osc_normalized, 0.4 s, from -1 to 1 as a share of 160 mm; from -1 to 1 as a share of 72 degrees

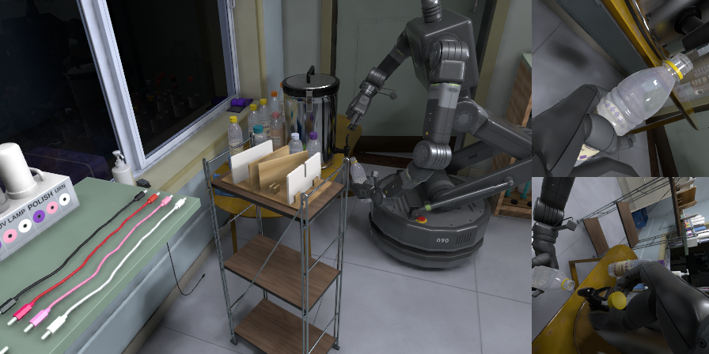R 381 23 623, 43 -13 -89, 24 97 -2, 24, tips 15 27 124, 24 66 125, 6 66 125, -10 43 56, -22 42 50. L 321 28 356, -16 -98 -9, -94 13 32, 33, tips 18 -20 125, 24 -78 128, 3 -57 120, -14 -61 120, -28 -92 108. Base. Camera 537 1562 1278, 13 -85 -51, -99 -11 -6

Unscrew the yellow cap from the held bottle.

[0.057, -0.023, 0.019, 0.002, -0.028, -0.039, 0.83, 0.000, 0.000, 0.000, 0.000, 0.000, 0.000, 0.000, 0.000, 0.000, 0.000, 0.000, 0.000, 0.000, 0.000, 0.000, 0.000, 0.000, 0.000, 0.000, 0.000, 0.000, 0.62, 0.000, 0.000, 0.000, 0.000, 0.000, 0.000, 0.000, 0.000, 0.000, 0.000, 0.000, 0.000, 0.000, 0.000, 0.000, 0.000, 0.000, 0.000]
